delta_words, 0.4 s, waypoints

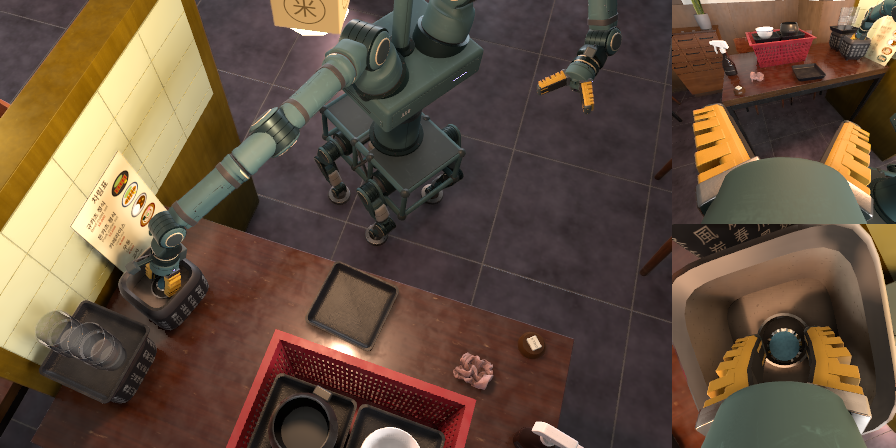R -493 1374 531, -29 90 -31, -73 0 68, 44. L 523 1184 926, -59 25 -77, -75 17 63, 87. Camera 1488, -3 89 45, 100 4 0

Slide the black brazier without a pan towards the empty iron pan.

R right 15 up 62 away 3 tipnear 3 ccw 2 tipleft 3 close 1 L right 0 open 1
